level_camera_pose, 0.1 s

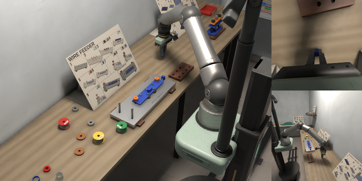R 161 1154 1782, 0 100 0, -65 0 -76, 13. Base. Camera 1201, 0 63 78, 100 0 0
R540789696500600500435500424013 B500500500

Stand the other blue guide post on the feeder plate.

R538782689500600500435500424000
